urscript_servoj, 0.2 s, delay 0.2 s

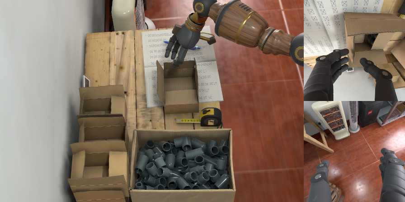R joints 0 15 112 27 -76 74, 557 -246 212, 55 24 -80, 39 -92 -1, 126, tips 0 -75 145, 23 74 147, 0 74 147, -23 74 147. L joints 10 28 83 3 -80 -51, 542 536 125, 20 42 -88, -67 71 19, 28, tips 0 24 145, 23 -22 147, 0 -22 146, -23 -22 147. Torso joints 763. Camera -217 1347 1434, 43 -39 -81, -73 -68 -6
servoj([-0.0048, 0.2615, 1.9625, 0.4713, -1.3247, 1.2882]) # right
rq_move(0) # right
set_thumb([0.000, -0.075, 0.145]) # right
set_index([0.023, 0.074, 0.147]) # right
set_middle([0.000, 0.074, 0.147]) # right
set_ring([-0.023, 0.074, 0.147]) # right
servoj([0.1664, 0.4824, 1.4440, 0.0441, -1.3895, -0.8899]) # left
rq_move(199) # left
set_thumb([0.000, 0.024, 0.145]) # left
set_index([0.023, -0.022, 0.147]) # left
set_middle([0.000, -0.022, 0.146]) # left
set_ring([-0.023, -0.022, 0.147]) # left
set_torso([0.763])

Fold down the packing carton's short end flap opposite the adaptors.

servoj([-0.0043, 0.2619, 1.9615, 0.4719, -1.3244, 1.2881]) # right
servoj([0.0943, 0.5468, 1.4259, 0.1079, -1.3091, -0.8697]) # left
rq_move(198) # left
set_thumb([0.000, 0.023, 0.145]) # left
set_ring([-0.023, -0.022, 0.146]) # left
